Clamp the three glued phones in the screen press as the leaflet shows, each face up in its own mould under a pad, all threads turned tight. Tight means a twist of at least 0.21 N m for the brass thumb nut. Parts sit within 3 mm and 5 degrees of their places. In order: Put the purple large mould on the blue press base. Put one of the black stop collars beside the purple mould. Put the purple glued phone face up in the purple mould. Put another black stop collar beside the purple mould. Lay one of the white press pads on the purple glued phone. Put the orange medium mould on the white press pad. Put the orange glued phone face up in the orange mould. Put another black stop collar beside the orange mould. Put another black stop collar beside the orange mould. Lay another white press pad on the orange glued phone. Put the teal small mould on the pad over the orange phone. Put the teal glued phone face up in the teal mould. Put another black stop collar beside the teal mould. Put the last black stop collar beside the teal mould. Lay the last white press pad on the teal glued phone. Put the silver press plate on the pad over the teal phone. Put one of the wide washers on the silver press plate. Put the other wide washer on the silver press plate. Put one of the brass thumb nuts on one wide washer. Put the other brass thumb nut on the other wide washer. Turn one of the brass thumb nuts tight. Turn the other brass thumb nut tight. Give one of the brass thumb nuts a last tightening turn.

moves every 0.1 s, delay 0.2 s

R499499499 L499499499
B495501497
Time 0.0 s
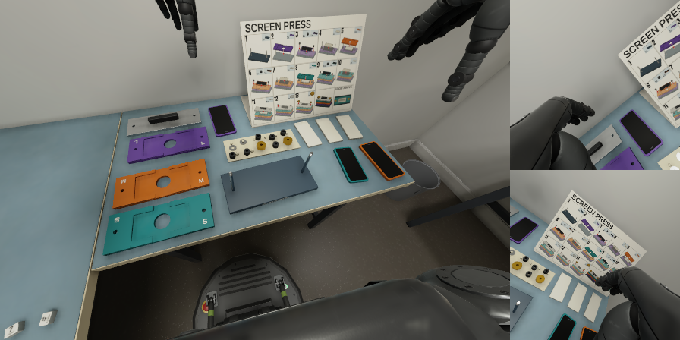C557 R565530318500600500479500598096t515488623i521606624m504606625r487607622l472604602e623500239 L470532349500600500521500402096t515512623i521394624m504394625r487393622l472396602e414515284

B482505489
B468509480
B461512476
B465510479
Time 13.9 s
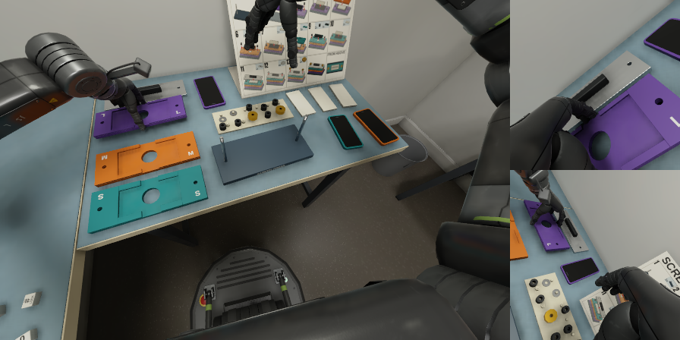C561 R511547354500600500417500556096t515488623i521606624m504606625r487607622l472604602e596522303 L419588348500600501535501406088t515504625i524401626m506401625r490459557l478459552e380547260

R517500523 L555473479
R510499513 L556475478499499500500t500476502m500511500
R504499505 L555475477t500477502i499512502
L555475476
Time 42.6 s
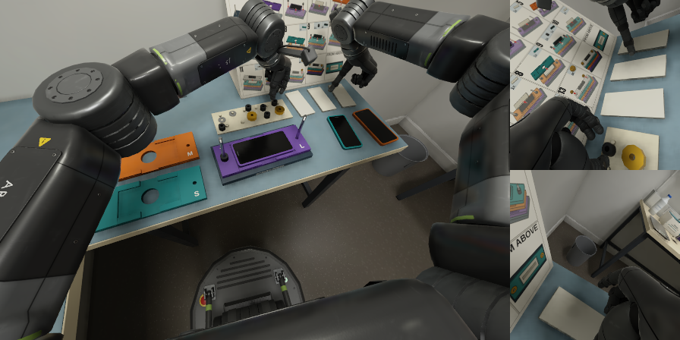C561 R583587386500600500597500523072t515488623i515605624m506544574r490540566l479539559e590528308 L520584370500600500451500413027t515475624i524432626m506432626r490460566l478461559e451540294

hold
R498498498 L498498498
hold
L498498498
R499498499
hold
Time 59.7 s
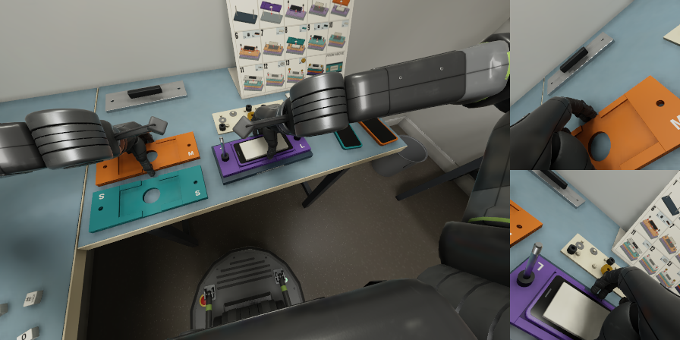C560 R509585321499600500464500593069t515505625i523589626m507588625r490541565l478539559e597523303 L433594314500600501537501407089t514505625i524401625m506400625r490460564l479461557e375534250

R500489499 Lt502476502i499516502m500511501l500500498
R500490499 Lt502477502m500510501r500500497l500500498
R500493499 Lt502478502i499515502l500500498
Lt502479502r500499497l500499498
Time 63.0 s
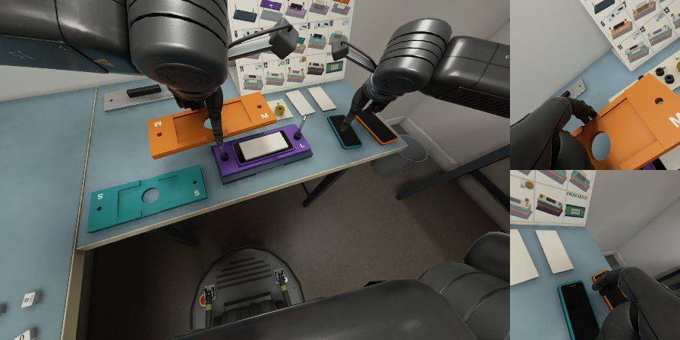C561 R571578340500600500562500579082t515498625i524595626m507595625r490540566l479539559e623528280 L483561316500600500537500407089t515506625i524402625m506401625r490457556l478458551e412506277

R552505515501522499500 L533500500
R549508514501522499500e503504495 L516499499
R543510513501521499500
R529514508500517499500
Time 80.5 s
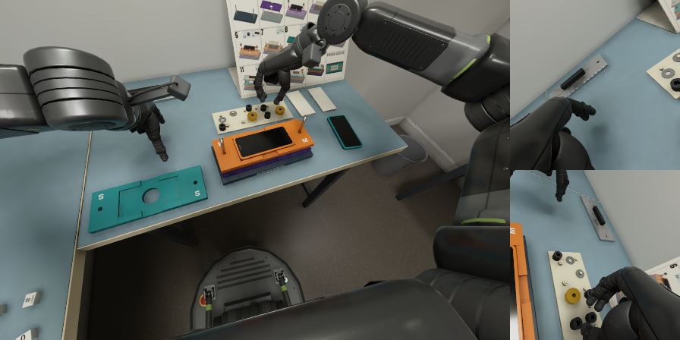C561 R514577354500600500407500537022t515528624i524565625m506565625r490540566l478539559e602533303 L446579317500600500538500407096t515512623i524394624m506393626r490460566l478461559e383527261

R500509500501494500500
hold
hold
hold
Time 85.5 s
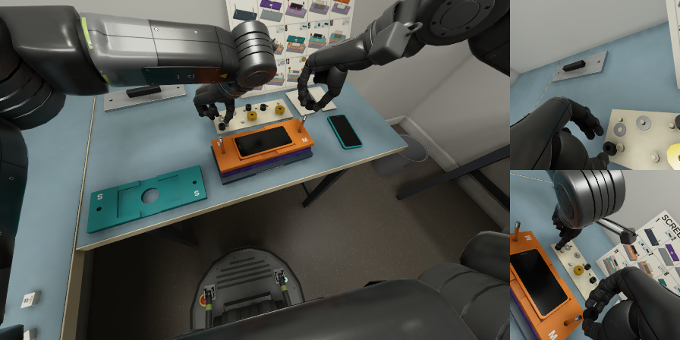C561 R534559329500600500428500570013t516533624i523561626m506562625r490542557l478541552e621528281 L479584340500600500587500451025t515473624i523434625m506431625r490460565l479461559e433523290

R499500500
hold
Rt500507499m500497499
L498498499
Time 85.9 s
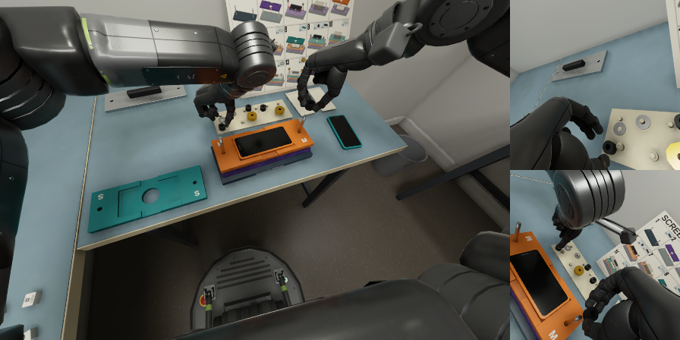C561 R534560329500600500428500570013t516533624i523561626m506562625r490542557l478541552e621528282 L479584340500600500587500451028t515475624i523432625m506431626r490460566l479461560e433523291

R498499498
hold
L499499499
hold
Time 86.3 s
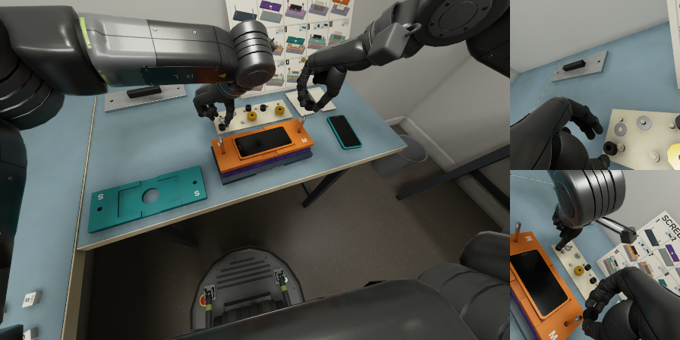C561 R533560329500600500428500570013t515533625i523561626m506562625r490542557l478541552e621528282 L479584341500600500587500451028t515475624i523432625m506431626r490460566l479461560e432523291

hold
R499504498 L499506499
R499510498 L499513500
R499513498 L499519500
R499510498 L500517499t500497500i500502500m500504499
R499506498 L500512499t500495500i500504500m500506499
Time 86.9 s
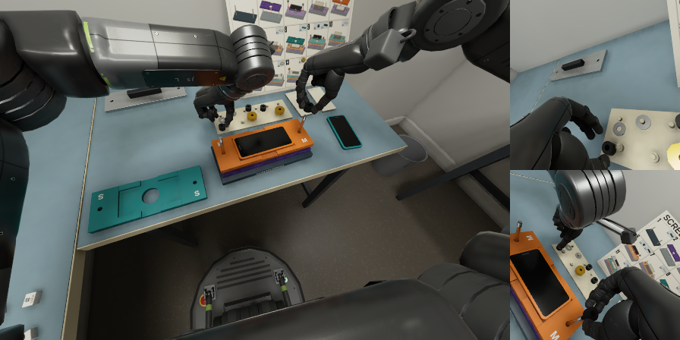C561 R533562329500600500428500569013t515533625i523561626m506562625r490542557l478541552e622529282 L479586341500600500587500451028t515475624i523432625m506431626r490460566l479461560e432525291

R499504498 L500507499
R500503499 L499503499t500496500i500504500m500505500
R499503499 Lt500496500i500504500m500504500
R499502499 Li500504500m500504500
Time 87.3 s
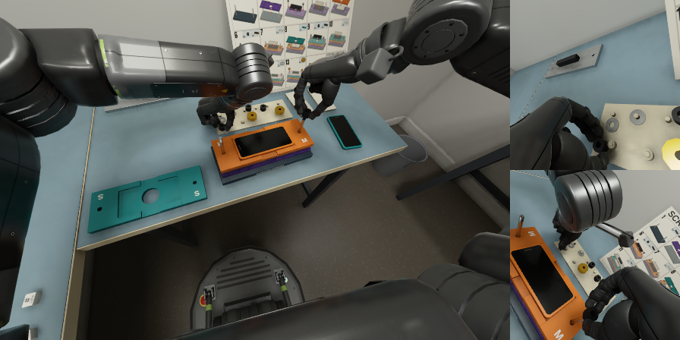C561 R533565328500600500428500570013t515533625i523561626m506562625r490542557l478541552e622530281 L479592341500600500587500451020t515471624i524435625m506436625r490460566l479461560e433527292

Lt499498500i500504500m500502500
Lt499501500i500504500m500499500
Li500505500m500499500
Lt500495499i500501500m500502499
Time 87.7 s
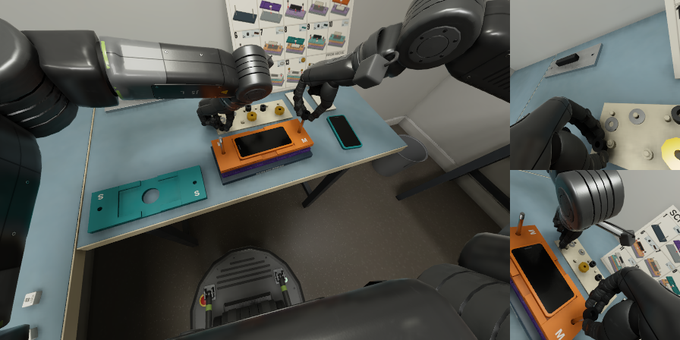C561 R533566329500600500428500570013t515533625i523561626m506562625r490542557l478541552e622531282 L479592341500600500587500451015t516469625i524439625m506439625r490460566l479461560e433528292

Lt500490498i499501499m500505499r500500498l500500498
Lr500500497
Li499503499l501500497
Lr500500497
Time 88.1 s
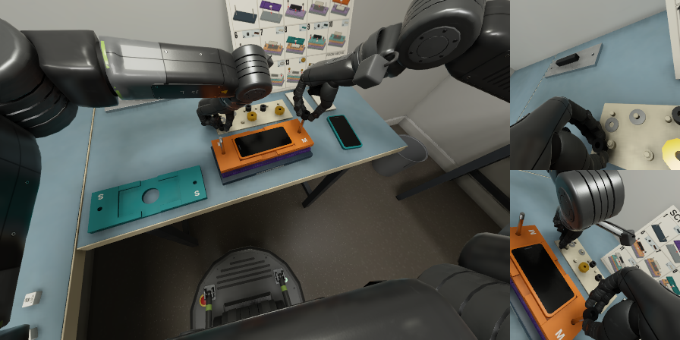C561 R533566328500600500428500570013t515533625i523561626m506562625r490542557l478541552e622531282 L479592341500600500587500451013t515469625i524441626m506440625r490460566l479461559e433528292

Lr500500497l501499498
Lt501492498l500500498
R499503499 L499497499r500500497l500500498
R499510499 L499494499
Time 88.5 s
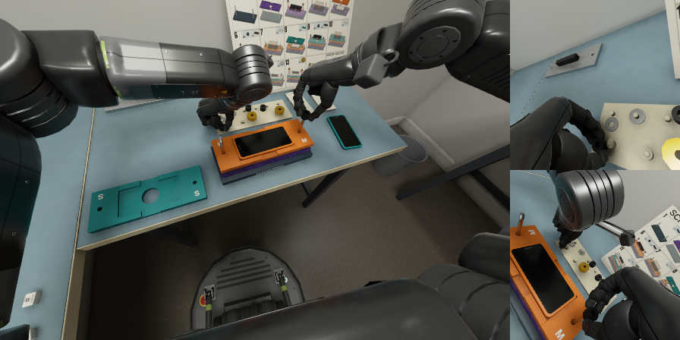C561 R533566329500600500428500570013t515533625i523561626m506562625r490542557l478541552e622531282 L479592341500600500587500451013t515468625i523441625m507440626r490460562l479460556e433528292

R500519499 L499487499500501500500m499505498r500499498l500499498
R500526498 L499480499500503500500
R500527498 L500474499501508500500
R499522498 L500471499501514500500m500504498r500499499l500499499
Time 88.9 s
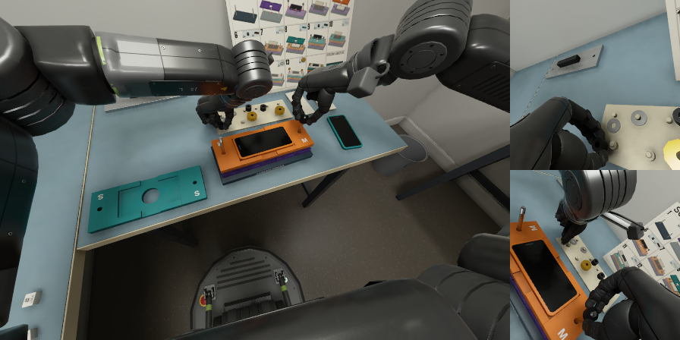C561 R533572328500600500428500570013t515533625i523561626m506562625r490542557l478541552e623533281 L479588341500600499587500450013t515468625i523441625m506440626r490459559l479459553e432525291

R499514499t500503499i500498499m500498499 L500471498500518500500
R499507499t500499500i500499500m500499500 L498471498500520500500
R499503499i500501500m500501500 L500473496500521500500
Rt500499500i500502500m500502500 L500475494500521500500
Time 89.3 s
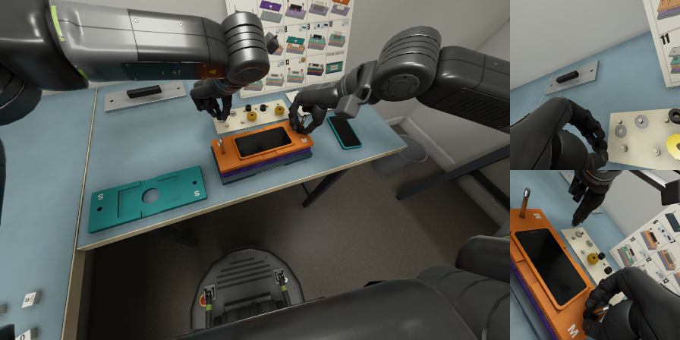C561 R533579328500600500428500570014t515533625i524561625m506562625r490542557l478541552e623535281 L479579341500600500577500436013t516468625i523441625m506440625r490459558l478459552e429521289

R500495498t500498500i500503500m500503500 L501478490500521500500
R500488499t500497500i500503500m500503500 L501481487500521499500
R499474499t500493500i500506500m500506500r500499502l500499502 L502484482500521499500
R499459499t501495500i500504500m500503500r500499504 L502486478500521500500
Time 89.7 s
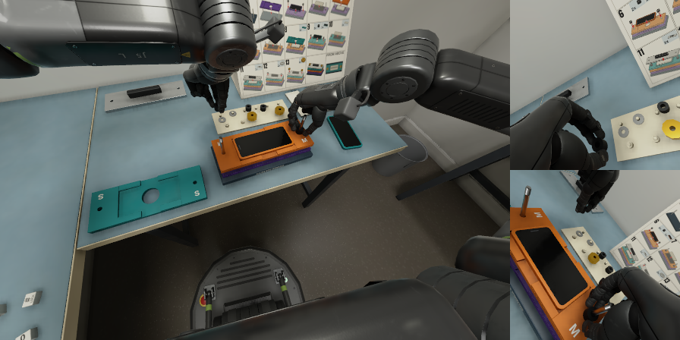C561 R533579328500600500428500570018t514531625i524563626m507565625r490542557l478541552e623535281 L479571338500600500556500417013t516468625i523441625m506440625r490459558l478458552e422516285

R499452499500504500500i500504500m500503500l501498504e495482502 L503489475500521500500e488497492
R499457499500510500500t500493500i500507500m500506500e494481503 L503490473500521500500e481497489
R500470502500516500500t500488500i500512500m500512500r500500502l500500502e494484504 L503491473500520499500
R501485508500519500500t500484500i500516500m500516500r500500502l500500502e492490507 L503492473500521499500
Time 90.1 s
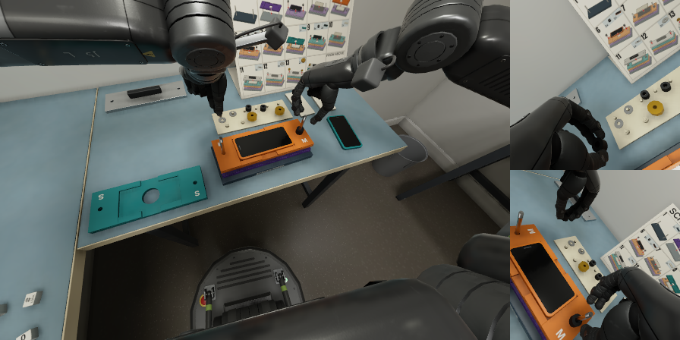C560 R533565329500600500430500571028t515525625i524568626m507569625r490541561l478540555e622532282 L481566331500600500532500405013t516468625i523441625m506440625r490459558l478458552e414514281

R502495515500521500500t500486500i500513500r500500502e493493508 L504490473500521500500
R503503519500521500500m500507500r500500502e490493510 L504491472499521500500
R504507520501522500500r500500502l501500502 L503490472499520500500
R504508521501521499500 L503491473500520500500
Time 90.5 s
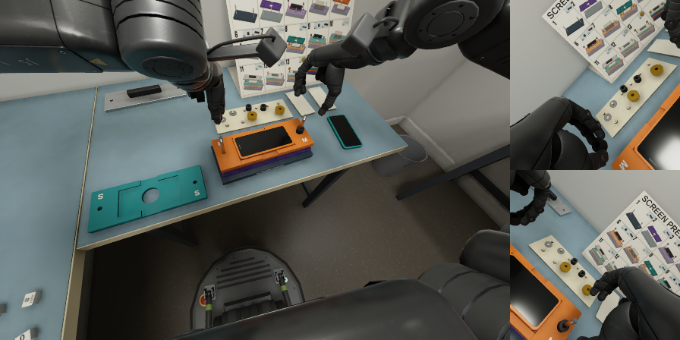C561 R534560332500600500450500586061t515509625i524585626m507585625r490541563l478539558e620527283 L482563321500600500505500400013t516468625i523441625m506440625r490459558l478458552e407512277

R504508521501522499500 L503493476500518500500
R503507522500521500500r500499501 L502494482500514500500
R504508521500521500500 L501496489499509499500
R504508521500521500500
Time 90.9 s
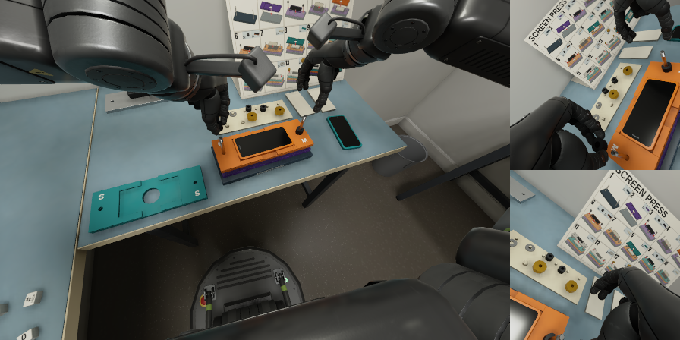C560 R536563341500600500476500597065t515506625i524587626m507587625r490541565l479539559e616525288 L484560312500600500481500402013t516468625i523441625m506440625r490459558l478458552e401513273

R504507521501521500500e484493513
R504507521501521500500e482493514 Lt499492498r499499499
R504508521501522499500
R504507521500522499500
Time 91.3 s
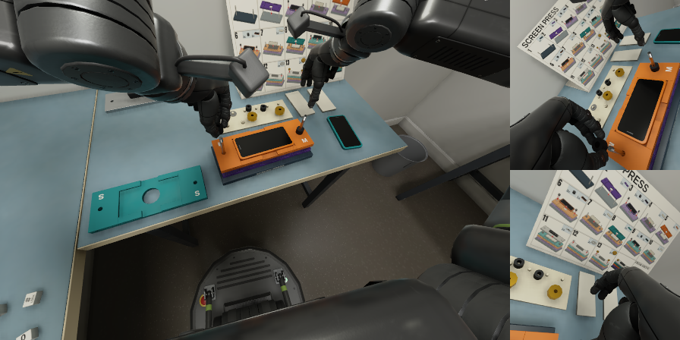C561 R537566349500600500503500600065t515506625i524587626m507587625r490540566l479539559e611524293 L484559310500600500475500403013t516468625i523441625m506440625r490459558l478458552e399513272

R504508521500522500500
R504508521500521500500
R504508521501521500500
R503508521501521500500
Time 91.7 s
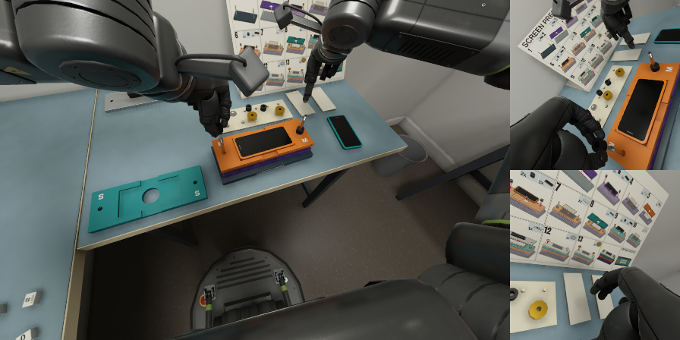C561 R539570358500600500534500594065t515506625i524587626m507587625r490540566l479539559e602522299 L484560310500600500475500403012t514468625i523441625m506440625r490458557l478458552e399514272

R503509520500521500500
R503509518500521500500e476499514 Lt501493498
R503511516500521499500
R503512514501522499500
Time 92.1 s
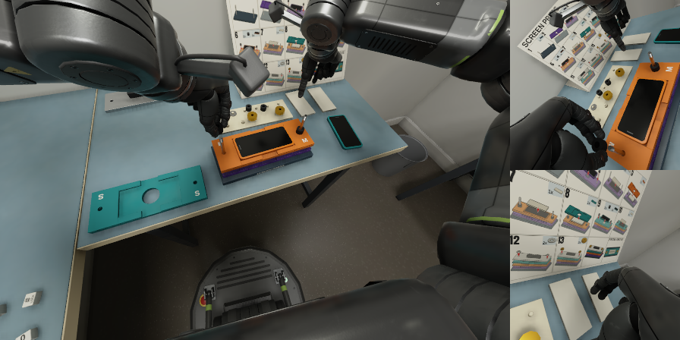C561 R541573365500600500555500583065t515506625i524587626m507587625r490540566l479539559e597523303 L484560310500600500475500403012t514468625i523441625m506440625r490458557l478458552e399514272

R502514511501521500500
R502516509501521500500
R502518507500521500500
R501519505500521500500
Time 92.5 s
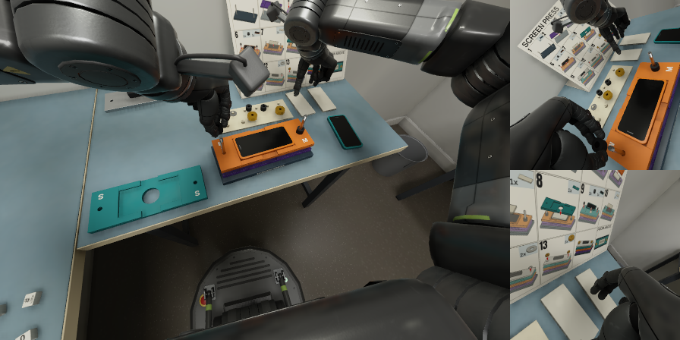C561 R542578371500600500576499565065t515506625i524587626m507587625r490540566l479539559e588524308 L484559310500600500475500403013t515468624i523441625m506440625r490458557l478458552e400513272

R500517503500519500500
R500513501500514500500
R500508499500509499500
hold
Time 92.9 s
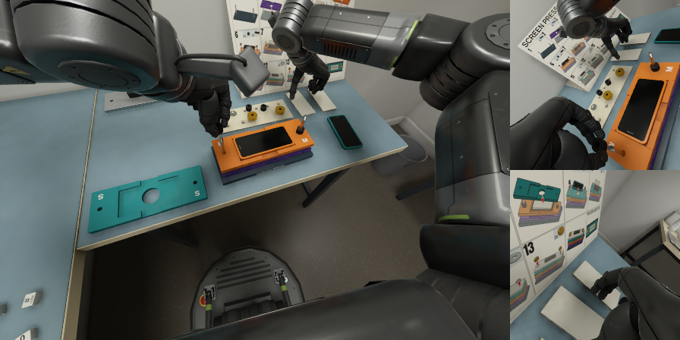C561 R542586373501600500591500541065t515506625i524587626m507587625r490540566l479539559e580529312 L484559310500600500475500403013t515468624i523441625m506440625r490458557l478458552e400513272

hold
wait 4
R501498500
Lt502493498m500505498
hold
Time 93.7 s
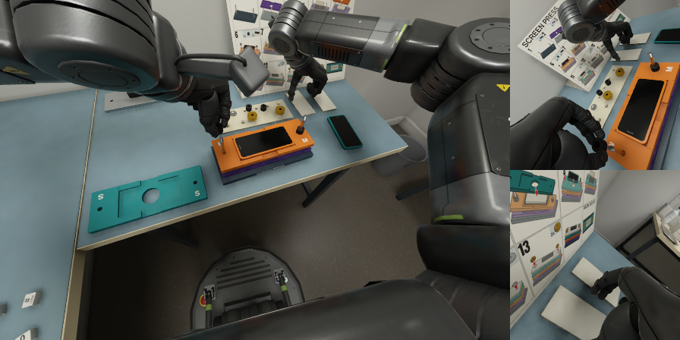C561 R542587373501600500592499538065t515506625i524587626m507587625r490540566l479539559e579530313 L484559310500600500475500403013t515468624i523441625m506440625r490458557l478458552e399513272

hold
R500505498 L501506499
R500511498e499503501 L502511499
R500516498 L502514498
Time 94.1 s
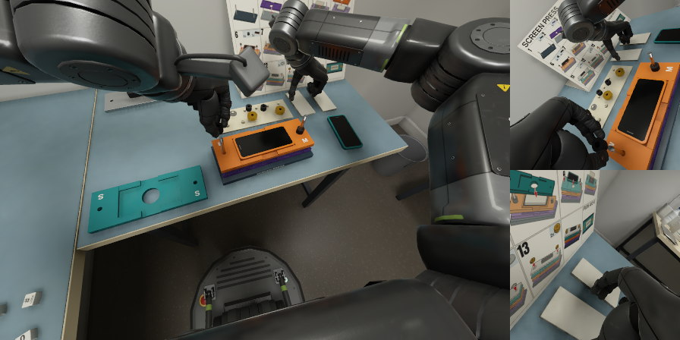C561 R543587373501600500592499538065t515506625i524587626m507587625r490540566l479539559e579530313 L484559310500600500475500403013t516468624i523441625m506440625r490458557l478458552e399513272

R499515499i500498500m500497500 L501510499
R499511499t500503500i500496500m500495500 L500507499
R500506499m500495500 L500505499
R500502499i500496500m500495500 L500504499
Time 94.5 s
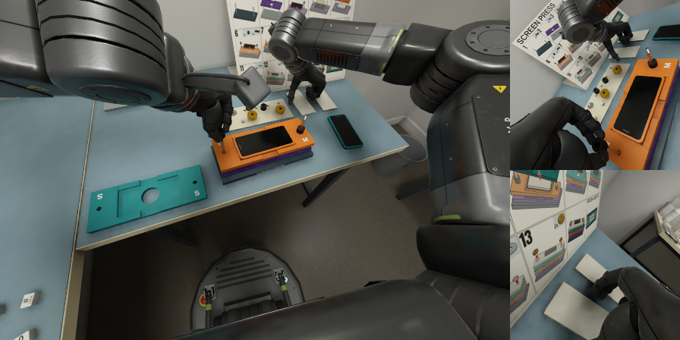C561 R543592373501600500592499538065t515506625i524586626m507586625r490540566l479539559e579531313 L485563309500600499475500403013t516468624i523441625m506440625r490458557l478458552e400515273

Rt500503500i500495500m500495500 L500504499
R500502499500500500500m500495500
Rt500504500i500495500m500495500 Lt499492498
Rt501504500i500495500m500501500
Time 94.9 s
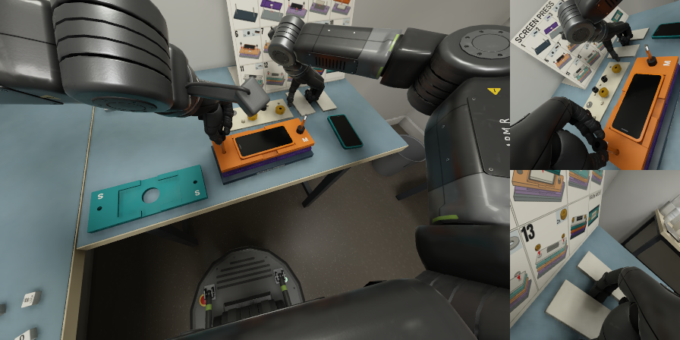C561 R543593373501600500592499538059t515507625i524581626m507580625r490540566l479539559e579532313 L485565310500600500475500403012t516468624i523441625m506440625r490458557l478458552e400516274

Ri500495500
Rt501504500i500494500 L500499499
Rt501505500i500494500
Ri500494500
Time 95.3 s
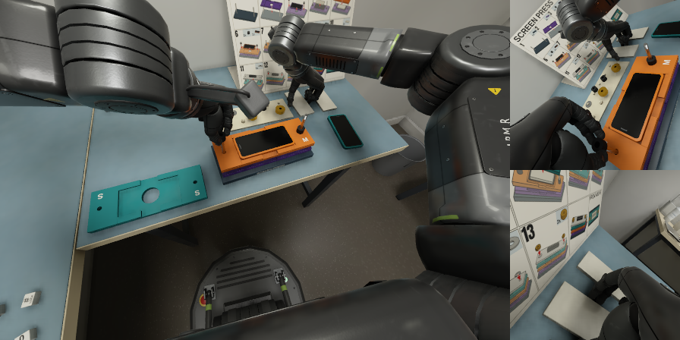C561 R543593373501600500592499538055t515508625i524576626m507579625r490540566l479539559e579532313 L485566310500600500475500403012t515468624i523441625m506440625r490458557l478458552e400517274

R500502499i500497499m500498500
Rt500508500i499496499m500496500r500500497l500500497
hold
Rt501509499i499495499m500496499r500500497
R501500499i500494499r500500497l501501498 L500503499
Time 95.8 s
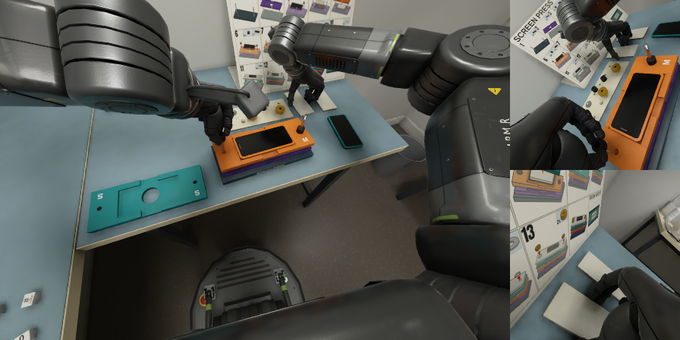C561 R543593373501600500592499538051t514509625i524575626m507577625r490540564l479539558e579532313 L485566310500600500475500403012t515468624i523441625m506440625r490458557l478458552e400517274

R501495499l501501498 L500510499
R501486499500498500500r500500497l501501498 L500519499t501493498
R500474499500495500500t501508500i499494499r500501497l500500498 L500526499
R498464496500489500500 L500526498
